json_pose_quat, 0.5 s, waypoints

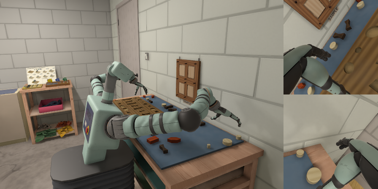R 661 -323 144, 31 18 -93, 50 -86 0, 81, tips 13 -30 90, 18 109 91, 3 109 92. L 498 459 145, 0 -1 -100, -97 25 0, 81, tips 13 10 103, 18 -89 104, 3 -90 105. Base. Camera -109 -978 568, 38 89 -27, 92 -40 -3
{"right": {"position": [0.661, -0.323, 0.144], "rotation": [0.049, -0.949, -0.256, -0.177], "gripper": 0.081, "thumb": [0.013, -0.030, 0.090], "index": [0.018, 0.109, 0.091], "middle": [0.003, 0.109, 0.092]}, "left": {"position": [0.498, 0.459, 0.145], "rotation": [0.004, 0.611, -0.792, 0.001], "gripper": 0.081, "thumb": [0.013, 0.010, 0.103], "index": [0.018, -0.089, 0.104], "middle": [0.003, -0.090, 0.105]}, "base": [0.000, 0.000, 0.000]}

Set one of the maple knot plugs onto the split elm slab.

{"right": {"position": [0.747, -0.323, 0.105], "thumb": [0.013, -0.017, 0.099], "index": [0.018, 0.085, 0.105], "middle": [0.003, 0.086, 0.105]}}
